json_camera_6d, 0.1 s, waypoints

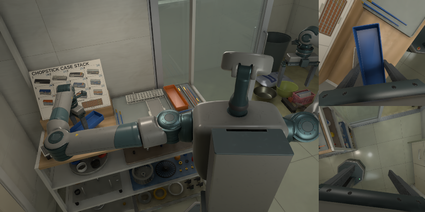R 694 -115 1164, 7 79 61, 99 0 -11, 128. L -447 121 1277, 7 75 66, 83 33 -46, 85. Base. Camera 951, -7 -79 -61
{"right": {"position": [0.694, -0.115, 1.164], "rotation": [0.084, -0.616, 0.784, 0.994, -0.004, -0.109], "gripper": 0.128}, "left": {"position": [-0.447, 0.121, 1.277], "rotation": [0.557, -0.573, 0.601, 0.828, 0.326, -0.457], "gripper": 0.085}, "base": [0.000, 0.000, 0.000]}

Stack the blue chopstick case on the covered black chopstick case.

{"right": {"position": [0.695, -0.114, 1.164], "rotation": [0.084, -0.616, 0.783, 0.994, -0.003, -0.109], "gripper": 0.128}, "left": {"position": [-0.516, 0.137, 1.266], "rotation": [0.713, -0.492, 0.500, 0.700, 0.455, -0.550], "gripper": 0.075}, "base": [0.000, -0.001, -0.001]}
